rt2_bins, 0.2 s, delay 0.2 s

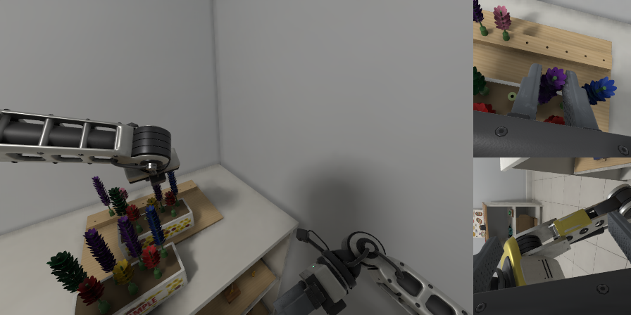R 270 -90 52, -30 85 -43, 50 -24 -83, 110. L 525 228 210, 61 42 -67, 57 -82 1, 23. Base. Camera 132 -2 457, 90 -2 -44, -3 -100 0

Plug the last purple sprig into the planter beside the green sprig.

0 128 128 128 128 128 128 0 129 129 132 128 128 128 172 128 128 128
